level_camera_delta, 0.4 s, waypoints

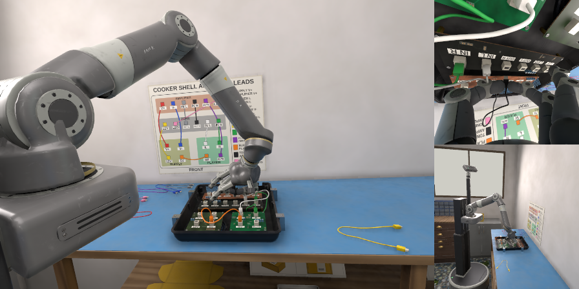R 41 376 895, -30 82 50, -95 -23 -19, 4, tips 0 -16 158, 30 94 177, 0 12 160, -30 93 177. Base. Camera 437, -2 19 98, 100 8 0

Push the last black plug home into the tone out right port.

R500502500500500500496t500505497i500501500m500491495r500500500 B500500500
